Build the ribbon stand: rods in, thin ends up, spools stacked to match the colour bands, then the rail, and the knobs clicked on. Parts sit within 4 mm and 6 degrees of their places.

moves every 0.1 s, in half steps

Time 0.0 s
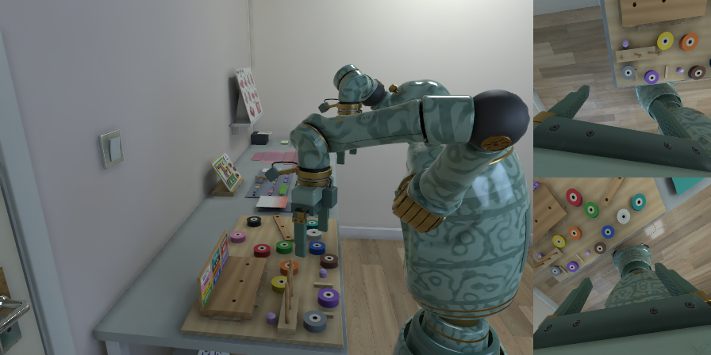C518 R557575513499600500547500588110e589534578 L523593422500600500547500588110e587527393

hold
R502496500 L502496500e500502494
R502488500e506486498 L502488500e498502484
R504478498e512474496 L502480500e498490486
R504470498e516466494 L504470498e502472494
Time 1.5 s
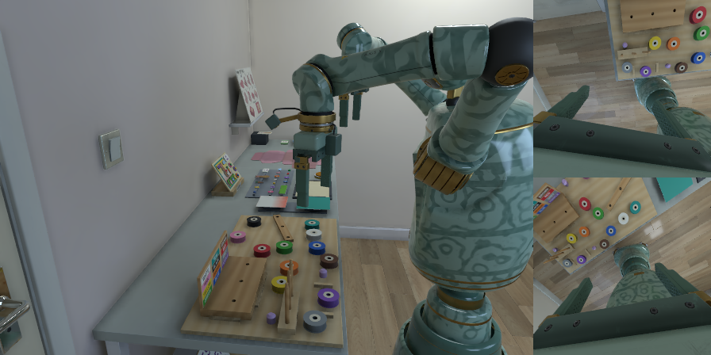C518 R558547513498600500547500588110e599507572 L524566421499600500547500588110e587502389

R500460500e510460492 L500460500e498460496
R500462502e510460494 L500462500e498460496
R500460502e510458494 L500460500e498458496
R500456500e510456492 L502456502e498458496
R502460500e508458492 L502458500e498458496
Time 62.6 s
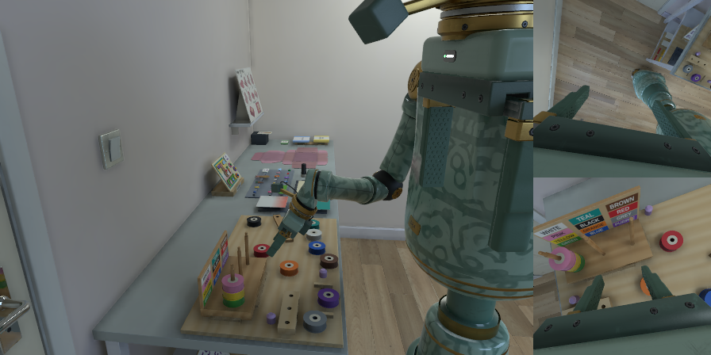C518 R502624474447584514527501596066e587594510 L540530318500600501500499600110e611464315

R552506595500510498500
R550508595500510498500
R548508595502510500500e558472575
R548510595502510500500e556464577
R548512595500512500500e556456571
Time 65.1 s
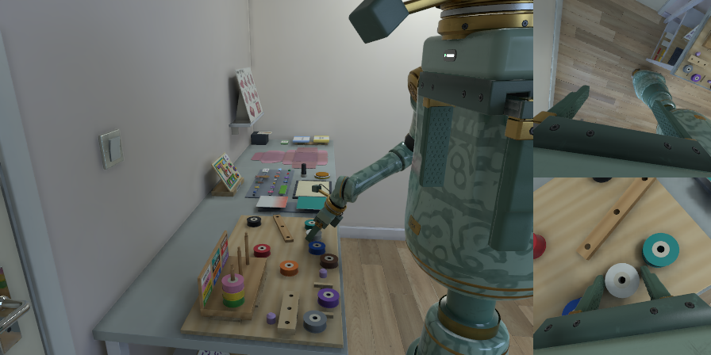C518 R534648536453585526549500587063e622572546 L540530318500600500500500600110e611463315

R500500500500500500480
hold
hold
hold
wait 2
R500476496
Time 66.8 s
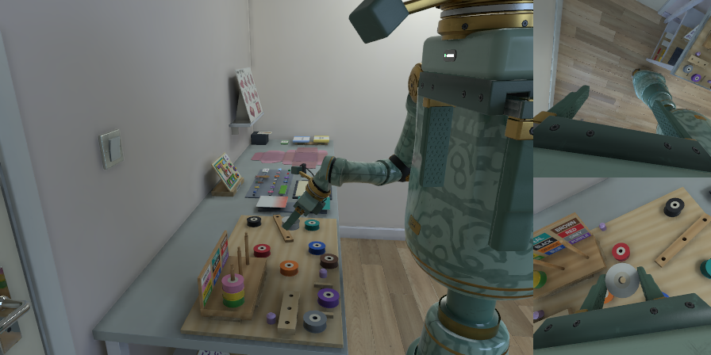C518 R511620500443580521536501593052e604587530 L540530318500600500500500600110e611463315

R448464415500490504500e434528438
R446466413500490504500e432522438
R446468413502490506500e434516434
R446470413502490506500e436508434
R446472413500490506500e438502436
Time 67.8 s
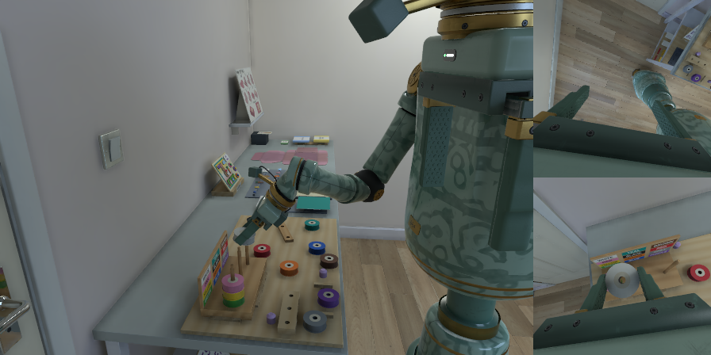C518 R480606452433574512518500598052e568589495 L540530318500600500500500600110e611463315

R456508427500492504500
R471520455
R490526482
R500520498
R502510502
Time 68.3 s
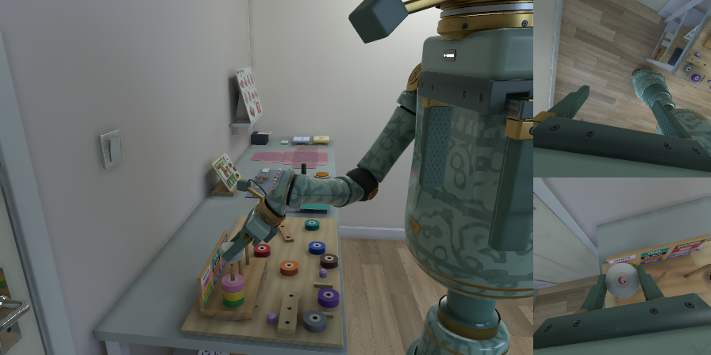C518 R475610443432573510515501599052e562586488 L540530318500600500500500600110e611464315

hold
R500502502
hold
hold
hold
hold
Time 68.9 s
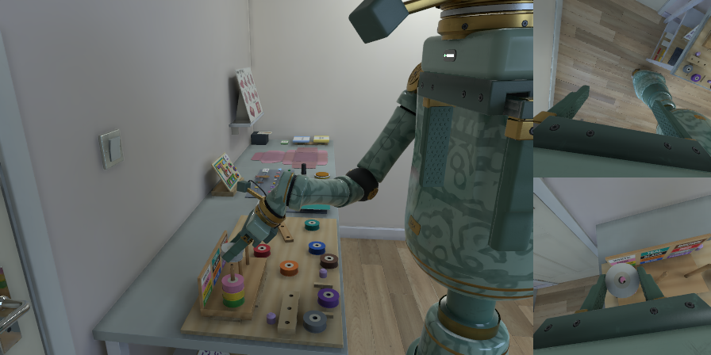C518 R475610443432573510515501599052e562586489 L540530318500600500500500600110e611464315

R500514500
R500528500
R502532500
R504528500
R504522500
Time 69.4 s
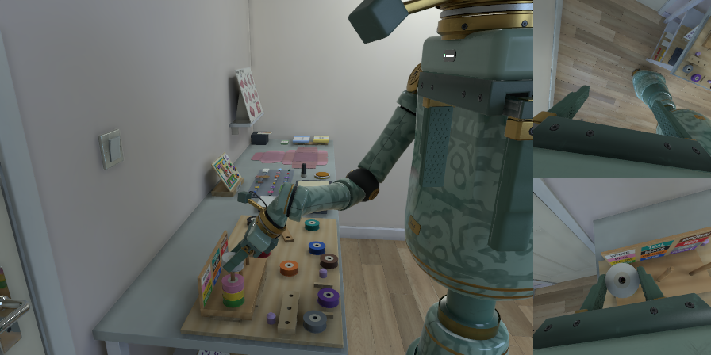C518 R475618443432573510515501599052e563587489 L540530318500600500500500600110e611464315

R502518500500500496500
R498520500498500482500e484490492
R496522500497500472500
R496526500497500474500
R498530500498500484500
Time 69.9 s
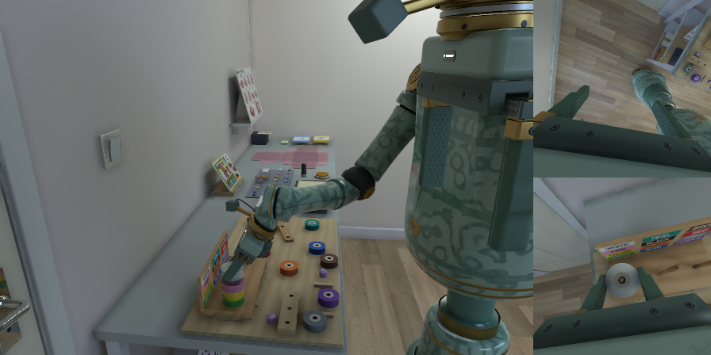C518 R474624443446584508515500599052e559584486 L540530318500600500500500600110e611464315

R500524500498500492500
R502516502
hold
R500502500
R500500500
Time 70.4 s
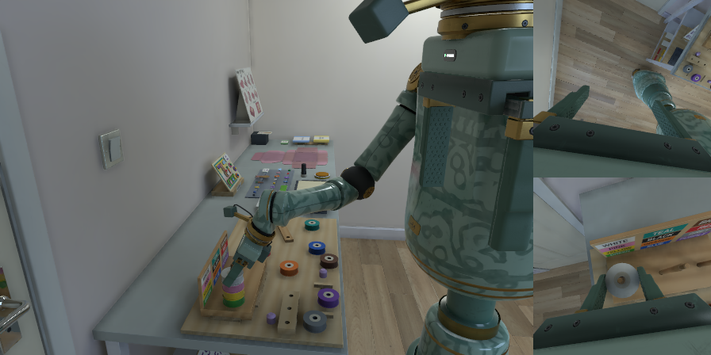C518 R474627443448585508515500599052e559584486 L540530318500600500500500600110e611464315

hold
R500500500500500500511
hold
hold
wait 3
R506494502
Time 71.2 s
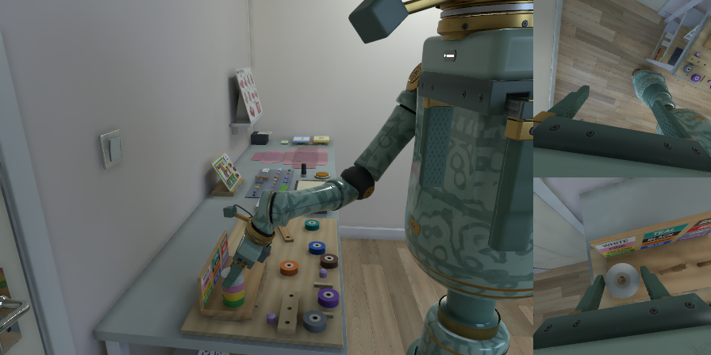C518 R474627443448585508515500599063e559584486 L540530318500600500500500600110e611464315

R524480503
R546466509
R567466530
R577474558500502500500e565534550
R578486576500504500500e570530564
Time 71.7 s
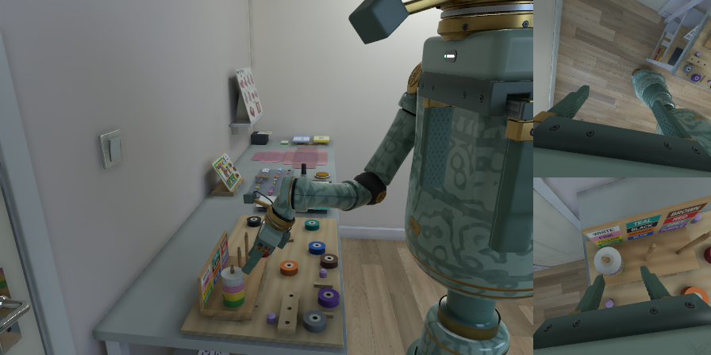C518 R488620450447585507515501599063e570591492 L540530318500600501500499600110e611464315

R574496586502504500503e572524568
R572502588502504500500e574516572
R568506590502504500500e574504578
R566512590500504500500e574494582
R566514590500504500500e572486586
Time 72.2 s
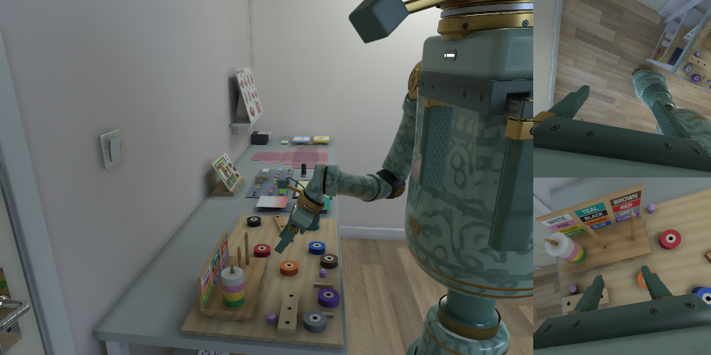C518 R507621473447584510519501598066e591593513 L540530318500600501500499600110e611463315

R564516592500504500500e570474590
R562520592500504500500e570462590
R560524591e568450588
R558528591502504498500e564440584
R556534589e556432579
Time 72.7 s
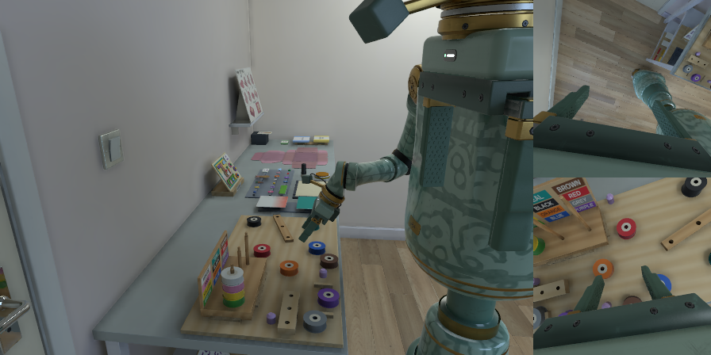C518 R524628499447584512522500597066e610582538 L540530318500600501500499600110e611463315

R552540583500504500500e550432567
R540544561
R525540539
R512526520
R504512506
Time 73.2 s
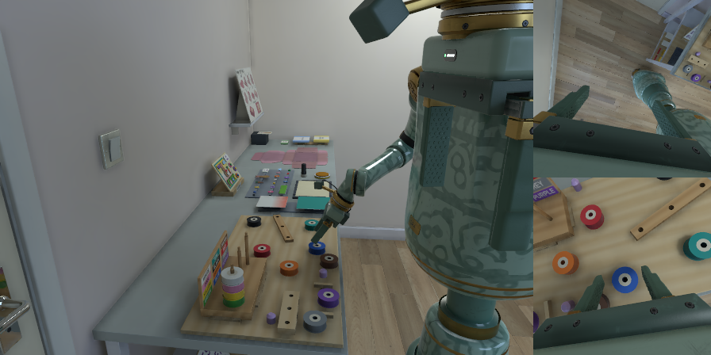C518 R533638513447584512524500597066e619571548 L540530318500600500500500600110e611463315

hold
hold
hold
R500520500500500500497
R500540500
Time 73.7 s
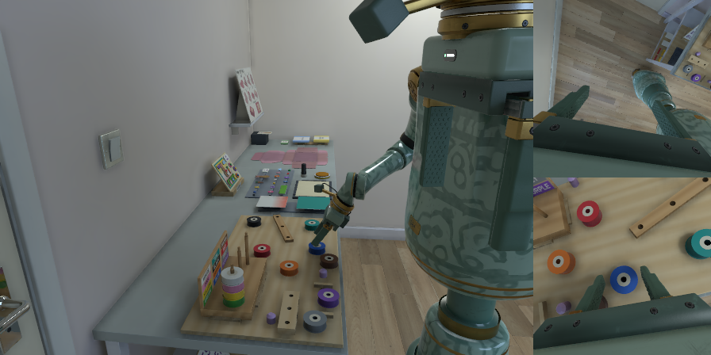C518 R534641513448584513524500597063e619572547 L540530318500600500500500600110e611463315

R500542500
R500534500500502500500
R500522500
R500510498
R500504500
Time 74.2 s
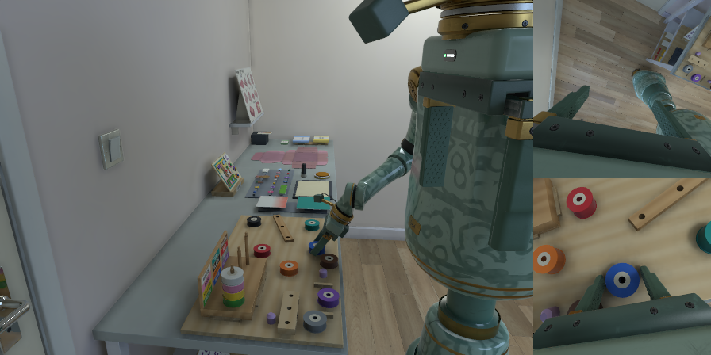C518 R533648513448584513525500597063e619575543 L540530318500600500500500600110e611463315

hold
hold
R502498500500500500480
hold
R500500500
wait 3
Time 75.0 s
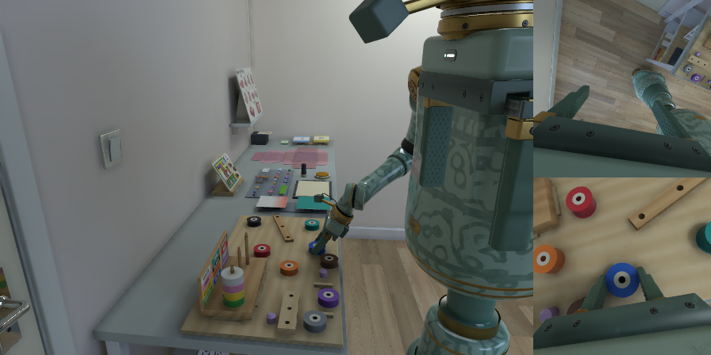C518 R534648513448584513525500597052e619575543 L540530318500600500500500600110e611463315

R498476498
R492450492e492488514
R473432477502498504500e482498506
R455424461502496506500
R443426449500496506500
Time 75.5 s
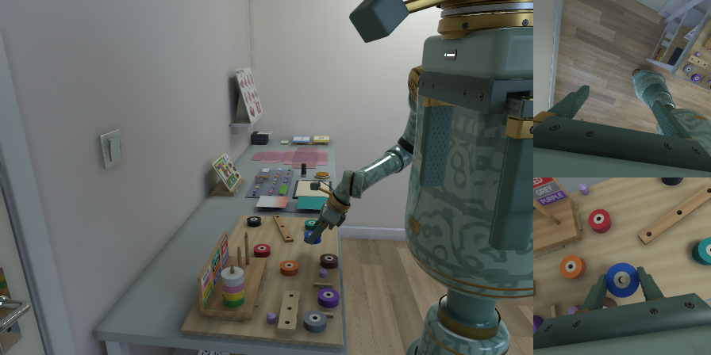C518 R528635508446583513523500597052e615575544 L540530318500600500500500600110e611463315

R435432444500496508500
R430438440502498508500
R430444438502498508500
R426446436500496508500
R426450434500496508500
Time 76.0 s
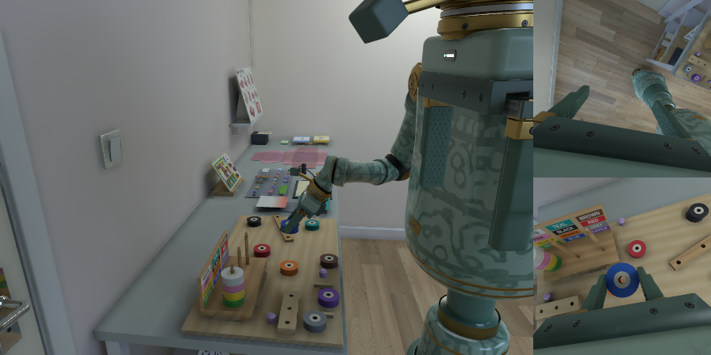C518 R509618492440579512520500598052e599588529 L540530318500600500500500600110e611463315

R426454434500496508500e420520438
R424458434500496508500e418510440
R424462434500496508500e422504436
R424468432502496508500e426496438
R426482432502496508500e431488444
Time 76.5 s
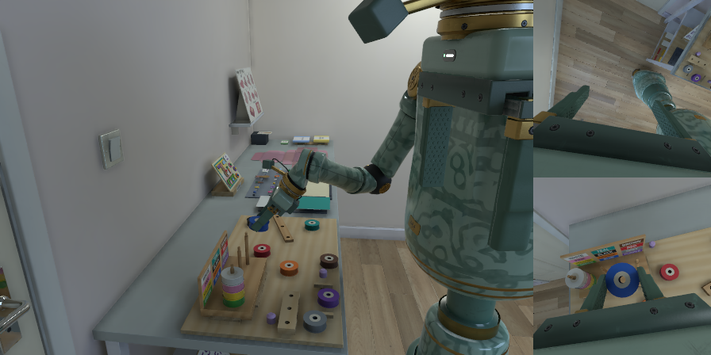C518 R488607473434575511517500599051e577590511 L540530318500600500500500600110e611463315

R432498440500496506500
R457516465498498504500
R484526488
R500522498
R502510502
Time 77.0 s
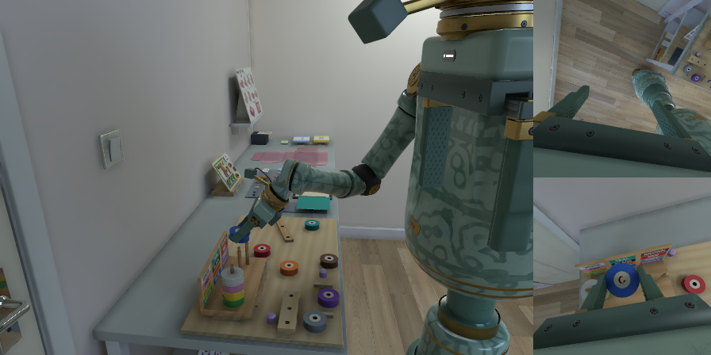C518 R478610464432573510515501599051e569588505 L540530318500600500500500600110e611463315

hold
hold
hold
hold
hold
R500516500500500498500
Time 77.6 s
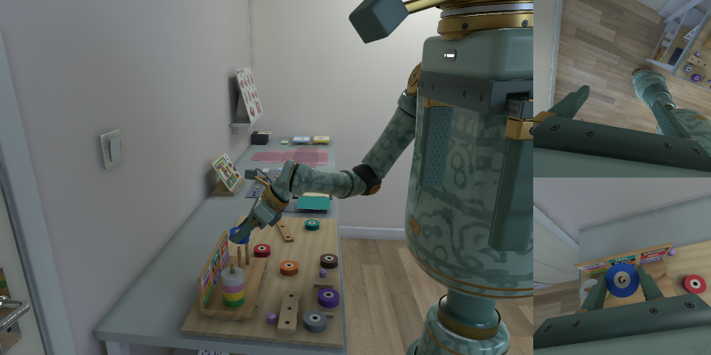C518 R477611464432573510515501599051e569588505 L540530318500600500500500600110e611463315

R498530498
R500532498500500498500
R502526500
R502522500
R502518500500500498500
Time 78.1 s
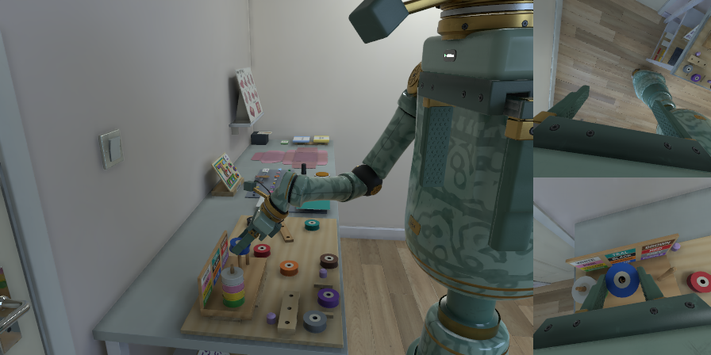C518 R477619464433574510515500599051e570589505 L540530318500600500500500600110e611463315

R500520500498500484500e486494494
R498524500497500472500
R498532502497500476500
R500546502498500486500
R500556502
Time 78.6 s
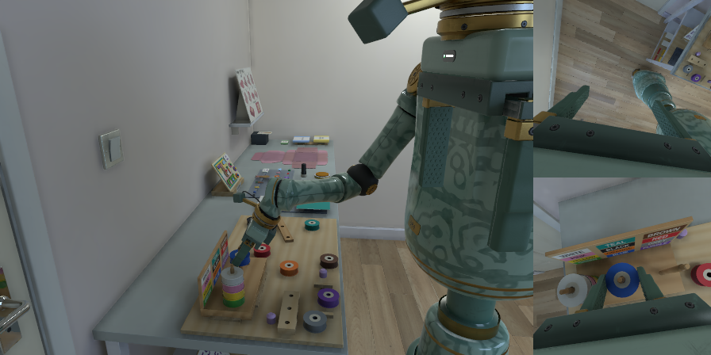C518 R477628464447584508515500599051e566587502 L540530318500600500500500600110e611463315

R502562500
R502560500
R500550500
R500534500
R502518500
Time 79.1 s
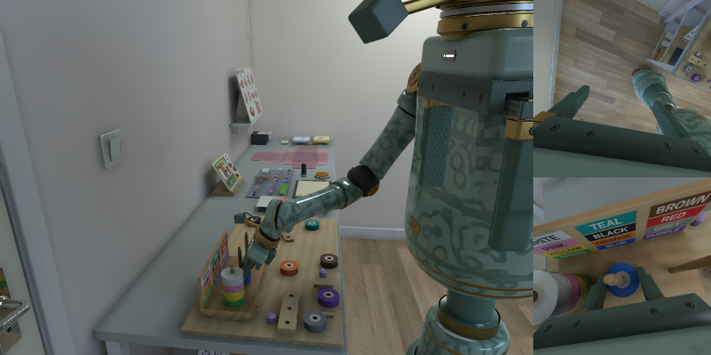C518 R477642464446584508515500599051e566588501 L540530318500600500500500600110e611463315

R502506500
hold
hold
R500500502500500498511
hold
R500498500
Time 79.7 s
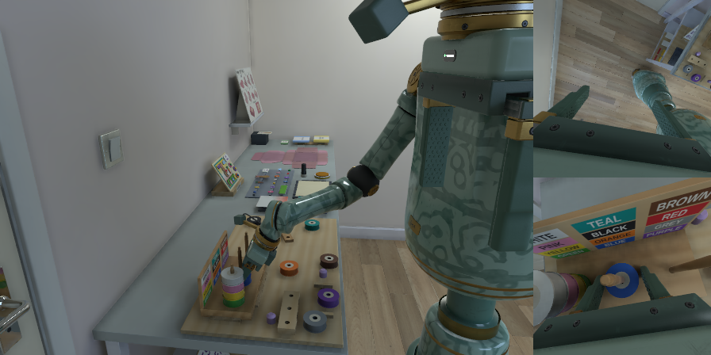C518 R477642464447585508515500599062e566588501 L540530318500600500500500600110e611463315

hold
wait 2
R510490500e504500510
R528474499
R550466509500498500500
R569466524500496500500
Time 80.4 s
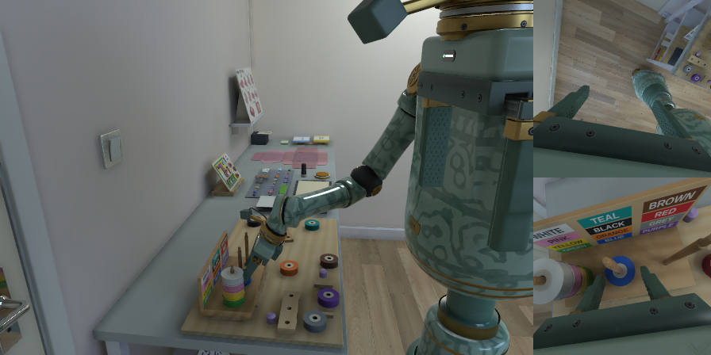C518 R483638465447585507514500599062e571589504 L540530318500600500500500600110e611463315

R577472542500496500504
R579480554500494500500
R578492560500492500500e566492580
R576502562500492500500e564482582
R561514552500494500500e554480567
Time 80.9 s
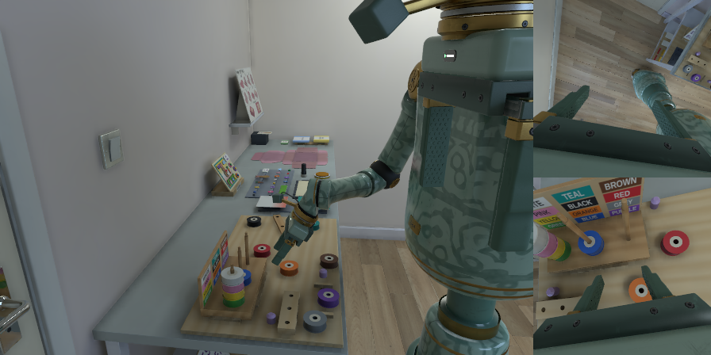C518 R504633479446584504508501600066e590589524 L540530318500600501500499600110e611463315

R541524537e535484543
R522522519e519492522
R508514508e508496508
R502506502e502500500
hold
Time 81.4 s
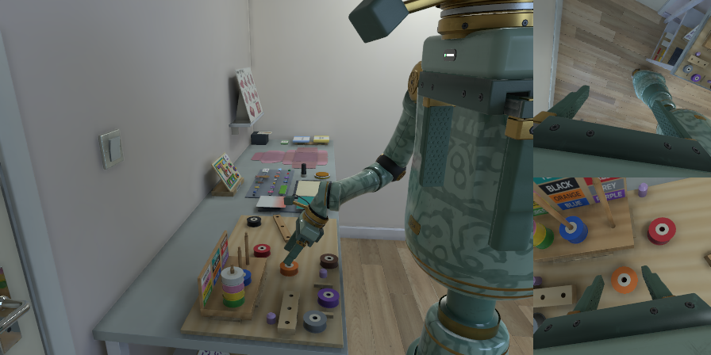C518 R510638484446584504507500600066e595587530 L540530318500600500500500600110e611463315

hold
R500498500500498500500
hold
hold
R500520500500500500496
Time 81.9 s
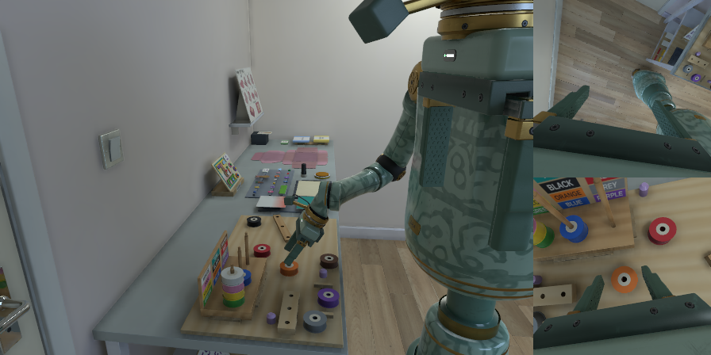C518 R510638484446584503506500600066e595587530 L540530318500600500500500600110e611464315

R498542500500500498500
R500544500
R500534500
R502522500
R502512500
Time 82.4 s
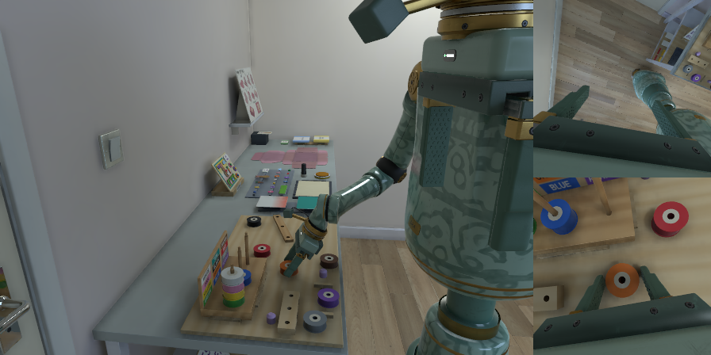C518 R510648484447585503506500600062e595588528 L540530318500600500500500600110e611464315

hold
hold
R500498500500500500480
hold
hold
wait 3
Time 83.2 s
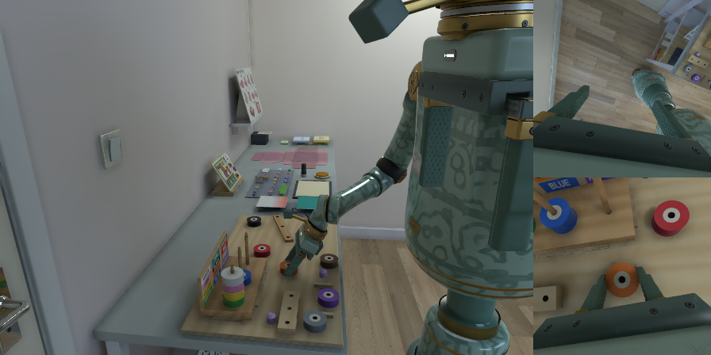C518 R510648484447585503506500600051e595588527 L540530318500600500500500600110e611464315

R498480500
R494458496500500502500
R480438487500502504500
R463426477500504508500
R451422471502506510500e463508471
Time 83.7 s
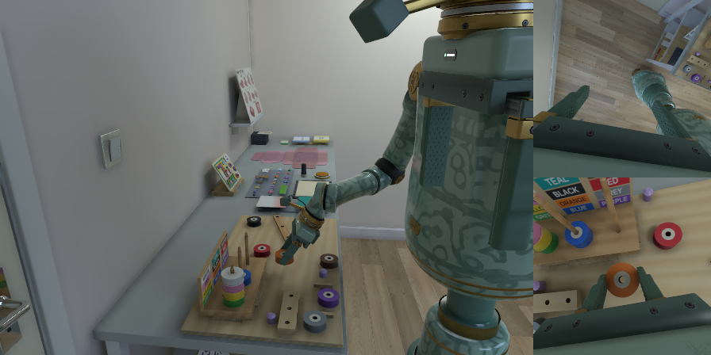C518 R505635481444583504508501600051e592589526 L540530318500600500500500600110e611463315

R445424467502506512500
R443428465500504512500
R443430465500504512500
R439432464502506512500
R437436462502506512500
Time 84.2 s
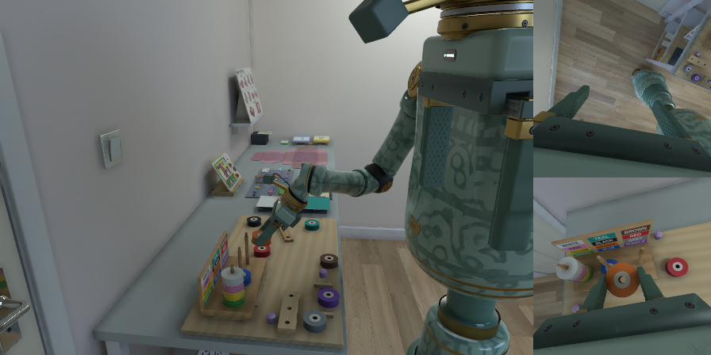C518 R489616472436576508513500599051e579591513 L540530318500600500500500600110e611463315

R437448462500504510500e443490453
R443464465500504508500e447486463
R465490479e469490479
R488512490
R498516498
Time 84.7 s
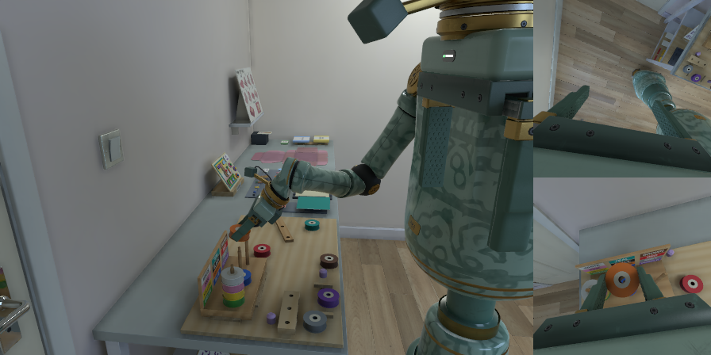C518 R478609464432573511516500599051e568588505 L540530318500600500500500600110e611463315

hold
R502502500
hold
R500500500
hold
R500502500
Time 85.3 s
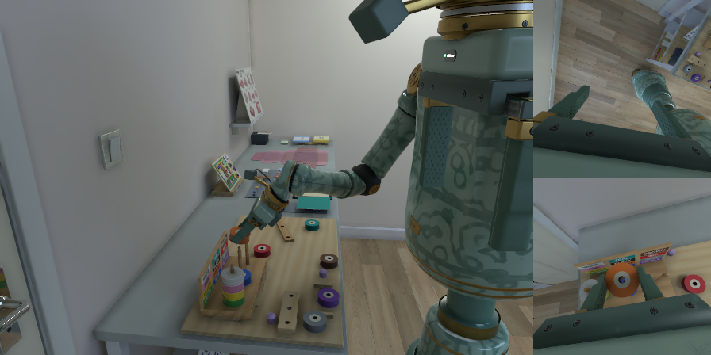C518 R477611464432573510515500599051e569588505 L540530318500600500500500600110e611463315

R500514500
R500528498498498498500
R502530498
R504528500
R504522502
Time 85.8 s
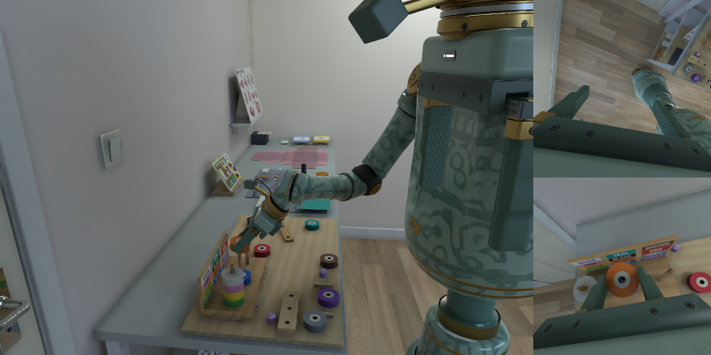C518 R478618464433573509515501599051e570589506 L540530318500600500500500600110e611463315

R502518500500500496500
R500520500498500484500
R496524500495500472500
R496536502497500474500
R498550502500500484500
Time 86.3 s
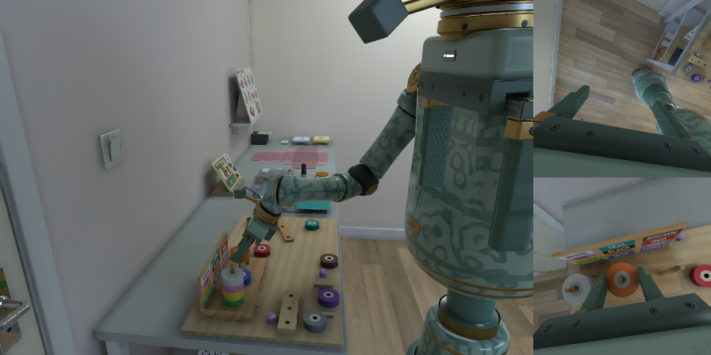C518 R477626464446584508515500599051e566588502 L540530318500600500500500600110e611463315

R500560500e496498500
R502560500e500498504
R502542500
R502522500
hold
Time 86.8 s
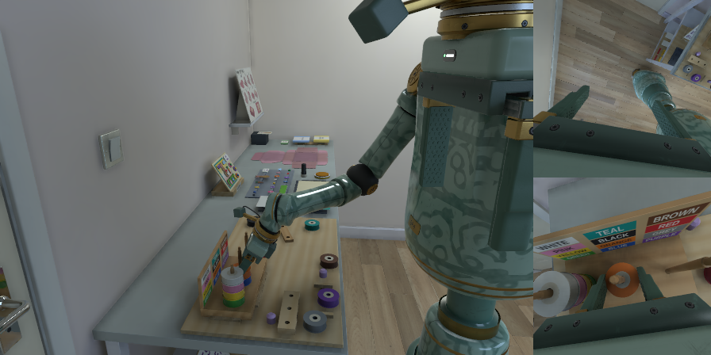C518 R477637464447585507514500599051e566587502 L540530318500600500500500600110e611463315

hold
R500500500
hold
R500500500500500500512
hold
hold
R500498500
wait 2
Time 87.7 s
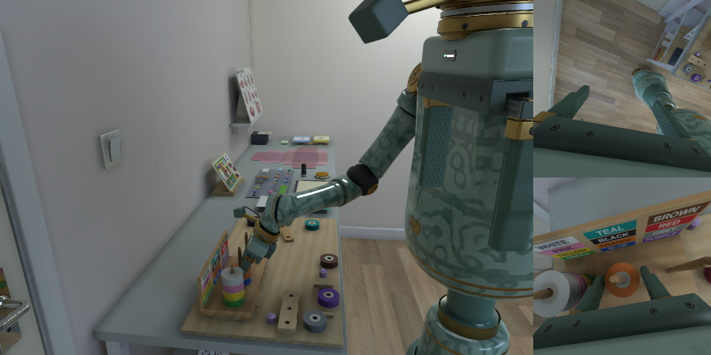C518 R477637464447585507514500599063e566587502 L540530318500600500500500600110e611463315

R504494500
R520478499
R540462503
R557448521500502500500
R561440542500506500500
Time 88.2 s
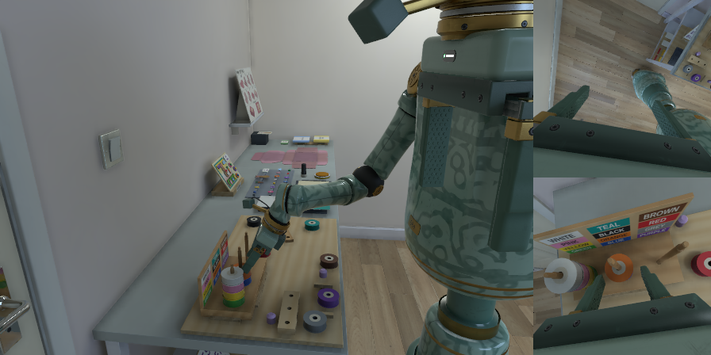C518 R485630466447584507515501599063e572590505 L540530318500600500500500600110e611463315

R550448569500508500500
R532464591500508500500e536496563
R517478606500508498500e528486571
R505486610502508498503e524480569
R499494610502508500500e522476565
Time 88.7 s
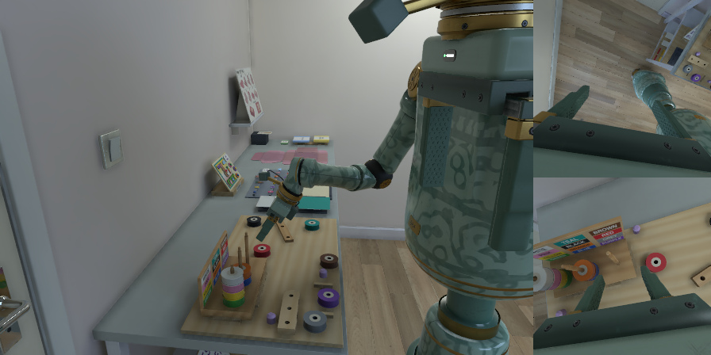C518 R493621490448585511522501597066e582588522 L540530318500600500500500600110e611463315

R495498606500508500500e520472564
R491504608500508500500
R489508606500508500500
R487510606500508500500
R485512606502508500500
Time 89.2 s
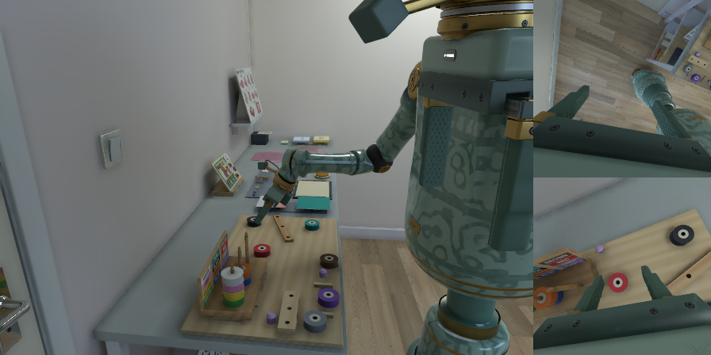C518 R491622520449585515530501596066e587580537 L540530318500600500500500600110e611463315

R483516604502506500500
R481520603500506500500
R479524603500508500500
R479526601502508502500
R478530599502508502500
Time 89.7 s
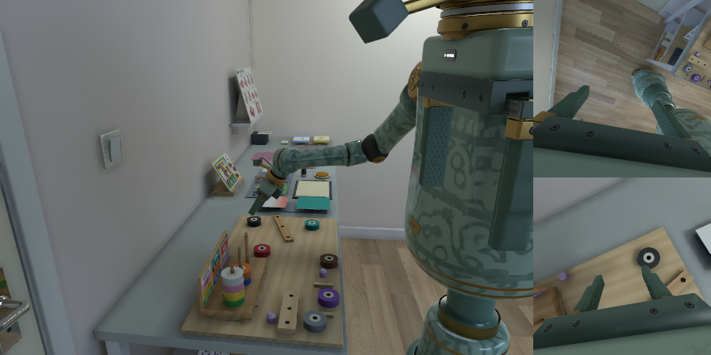C518 R485629548450584519536500593066e585574543 L540530318500600500500500600110e611463315

R478536591500508500500
R484540568
R489538540500502500500
R496524518502502500500
R500510504
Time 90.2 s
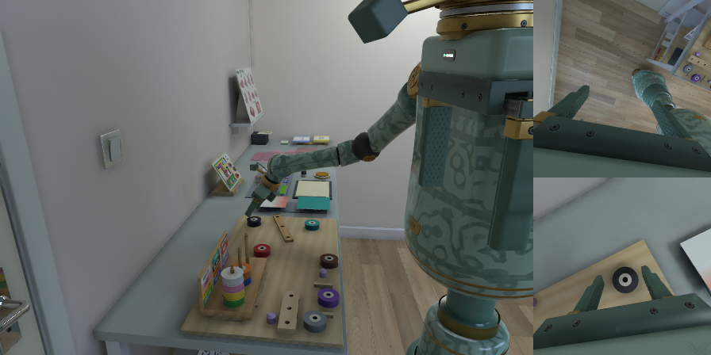C518 R482638564451585521539500592066e578573541 L540530318500600500500500600110e611463315

R500502498
hold
hold
hold
R500520500498500500497
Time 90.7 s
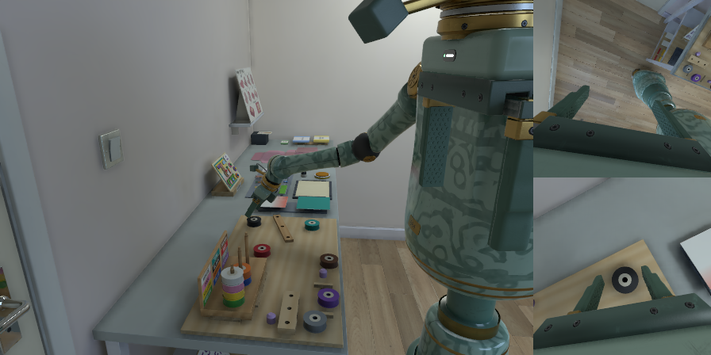C518 R482639564451585521540500592066e578573541 L540530318500600500500500600110e611463315

R502540500
R502542500
R500536498
R500522500
R500510500
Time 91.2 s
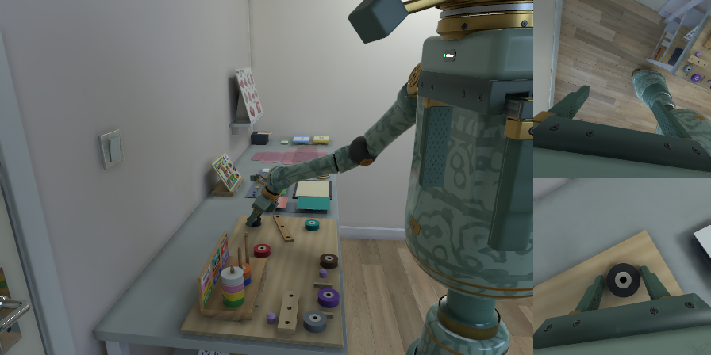C518 R482648564451585520539501592063e575575537 L540530318500600500500500600110e611463315

hold
hold
R502500500500500500480
R502500500
R500498500
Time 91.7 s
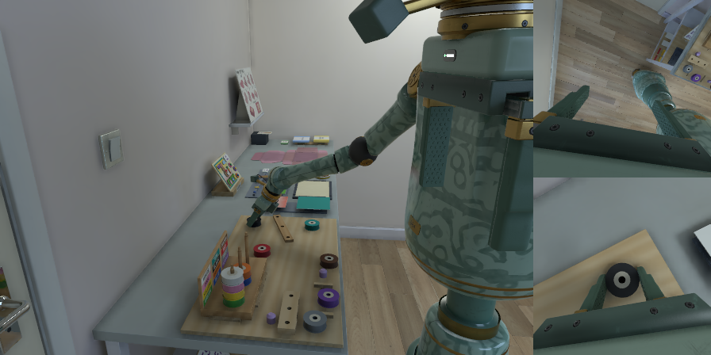C518 R482648564451585520539501592052e575575537 L540530318500600500500500600110e611463315

hold
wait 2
R502476496
R502452486
R499438460500496502500
R498432434502494506500
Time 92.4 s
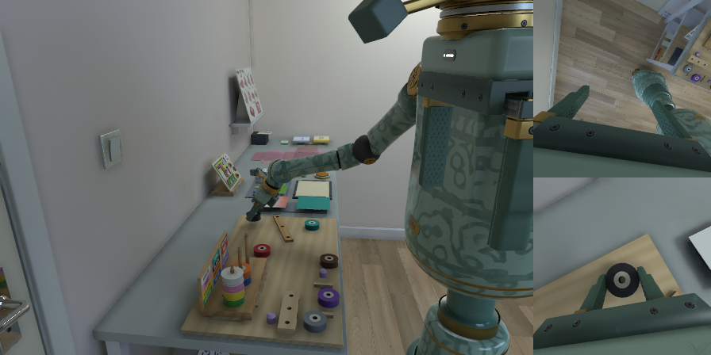C518 R482640560450584520539501592052e579575540 L540530318500600500500500600110e611463315

R498436416502492506500
R498442406502492506500
R498448402500492504500e506510492
R497452400500492504500e498512486
R497458398500492506500
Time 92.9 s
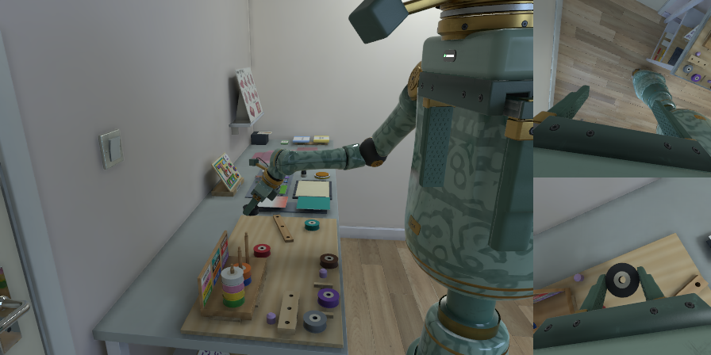C518 R481624535444581518532501595052e583578539 L540530318500600500500500600110e611463315

R495460398502492506500
R495460398502492506500
R495462398500492506500
R497466396500492506500
R497468396502492506500
